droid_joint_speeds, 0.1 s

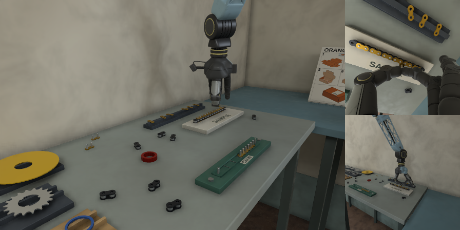R joints 16 48 -7 99 2 30 42, 717 -264 917, 4 -8 -100, 43 -90 9, 0, tips 0 -13 158, 30 101 174, 0 7 160, -30 105 172. Torso joints 606. Camera 221 524 1159, 65 -70 -30, -74 -68 0

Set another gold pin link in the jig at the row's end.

[-0.21, -0.30, 0.08, 0.72, -0.26, -0.47, -0.32, 1.00, 0.000, 0.000, 0.000, 0.000, 0.000, 0.000, 0.000, 0.000, 0.000, 0.000, 0.000, 0.000, 0.000]
